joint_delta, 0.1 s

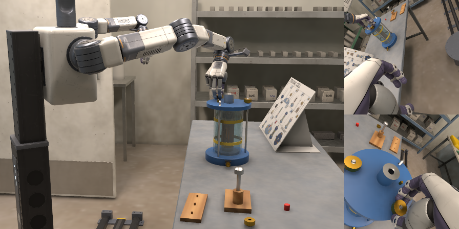R joints 103 6 -124 44 116 -115 170, 615 -179 252, 1 -1 -100, -77 -63 0, 24, tips 15 27 124, 23 66 125, 5 65 126, -10 43 56, -22 41 51. L joints 110 53 -114 45 140 -102 -101, 564 457 332, 0 0 -100, 11 99 0, 39, tips 15 -20 125, 23 -73 125, 7 -74 125, -10 -40 66, -21 -39 59. Torso joints 735. Base. Camera -369 -1624 577, 46 86 -23, 88 -47 0

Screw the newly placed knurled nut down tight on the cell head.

R524519500586443536407506t500496500i500504500m500504500r500500500l500500500 L500500500501500500501499t500500500i500500500m500500500r500500500l500500499
